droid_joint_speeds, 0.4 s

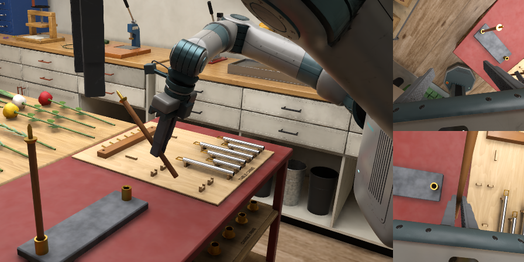R joints 107 40 -99 119 -96 90 -76, 588 -208 133, 28 -14 -95, -44 -90 0, 12. L joints 133 27 -106 72 -56 106 -111, 620 206 418, 0 0 -100, 42 -91 0, 128. Torso joints 670. Base. Camera 431 755 550, 6 -94 -35, -100 -8 5

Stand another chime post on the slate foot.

[0.04, -0.31, -0.16, 0.15, -0.63, 0.23, 0.46, 1.00, 0.00, 0.00, 0.00, 0.00, 0.00, 0.00, 0.00, 0.00, 0.000, 0.000, 0.000, 0.000]
